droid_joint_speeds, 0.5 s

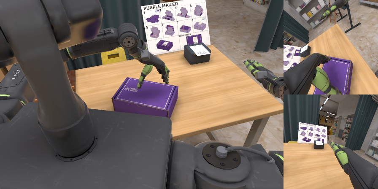R joints 76 82 -88 98 90 -14 29, 559 -385 950, 39 46 -80, 92 -16 36, 29, tips 56 104 74, 27 143 97, 5 153 102, -17 145 98, -39 120 88. L joints 93 20 -86 90 85 -67 18, 492 -38 971, -10 10 -99, -58 80 14, 96, tips 15 12 123, 21 -106 124, 4 -106 126, -12 -107 122, -27 -101 104. Torso joints 376. Base. Camera -144 -157 1461, 74 20 -64, 21 -98 -6

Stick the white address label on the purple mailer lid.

[0.00, 0.01, 0.00, 0.00, -0.04, 0.01, 0.02, 0.70, 0.000, 0.000, 0.000, 0.000, 0.000, 0.000, 0.000, 0.000, 0.000, 0.000, 0.000, 0.000, 0.000, 0.000, 0.000, 0.00, 0.00, 0.01, -0.01, 0.02, -0.01, -0.04, 0.00, 0.000, 0.000, 0.000, 0.000, 0.000, 0.000, 0.000, 0.000, 0.000, 0.000, 0.000, 0.000, 0.000, 0.000, 0.000, 0.000, 0.000, 0.000, 0.000]
